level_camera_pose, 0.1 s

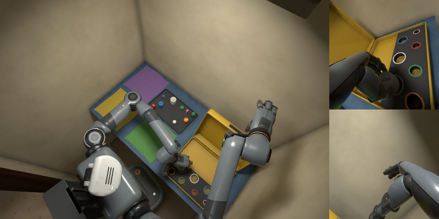R 352 696 294, 24 88 41, 46 -47 75, 96, tips 17 -13 122, 29 106 123, 6 107 125, -18 107 121. L 101 1180 184, 0 100 0, -100 0 4, 43, tips 17 -16 124, 26 -76 125, 6 -76 125, -14 -42 57. Camera 1261, 0 91 42, 100 0 0
R588674324524588541546453575096t500500500i500500500m500500500r500500500 L525795296500600500400500504043t500500500i500500500m500500500r500500500

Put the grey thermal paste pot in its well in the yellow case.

L525796296500600500400500504028t502483497i499507499m500509498r500501500
